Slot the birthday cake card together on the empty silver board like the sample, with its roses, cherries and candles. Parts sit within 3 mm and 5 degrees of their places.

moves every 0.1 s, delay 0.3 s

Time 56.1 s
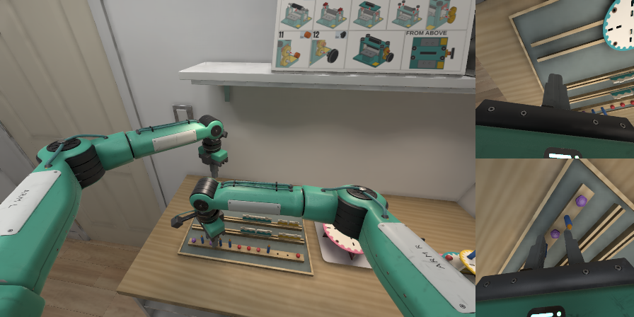C534 R478645342501600500440501580030e568583321 L475619397500600500581500441000e404560337

hold
R501499498500500501480
hold
R501499499500500500500
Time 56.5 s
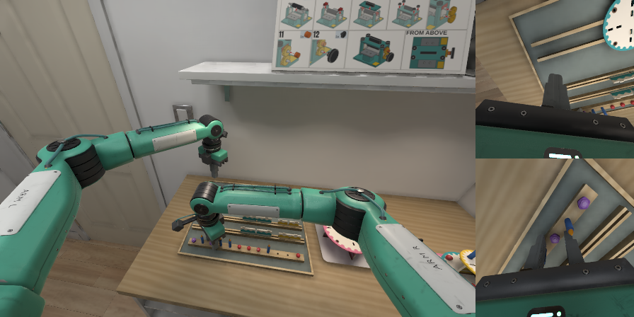C534 R478647342501600500440500580030e567584321 L475618397500600500581500441000e404560337

hold
hold
R500499499500500500495
hold
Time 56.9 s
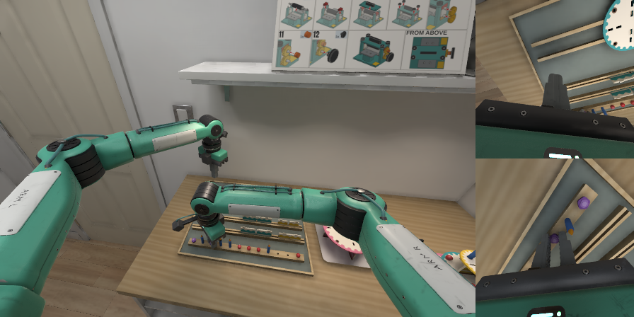C534 R478647342501600500440500580014e568584321 L475618397500600500581500441000e404560337

hold
hold
R502487499
R504472499
R512456501
